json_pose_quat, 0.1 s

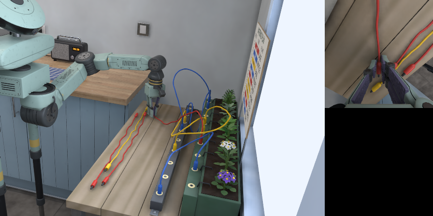R 650 280 17, 0 0 -100, -80 -60 0, 11. Base. Camera 849 -1045 628, -11 91 -40, 98 16 10
{"arm": {"position": [0.650, 0.280, 0.017], "rotation": [0.000, -0.896, 0.445, -0.001], "gripper": 0.011}, "base": [0.000, 0.000, 0.000]}

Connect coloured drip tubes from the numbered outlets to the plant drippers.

{"arm": {"position": [0.650, 0.280, 0.016], "gripper": 0.000}}
